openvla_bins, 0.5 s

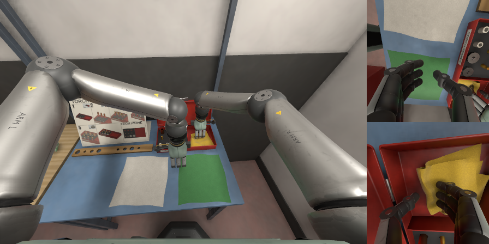R 102 75 836, 0 64 77, 8 76 -64, 34, tips 0 -27 145, 23 25 146, 0 24 147, -23 25 147. L -24 179 583, 0 71 71, -9 -70 70, 20, tips 0 20 145, 23 -18 146, 0 -18 146, -23 -18 147. Base. Head 0 45. Camera 672, 0 -70 -71

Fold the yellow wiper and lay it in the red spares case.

126 125 130 142 127 128 49 128 131 127 128 126 128 128 125 128 128 126 128 128 128 128 128 128 128 42 128 128 128 128 128 128 128 128 128 128 128 128 128 128 128 128 128
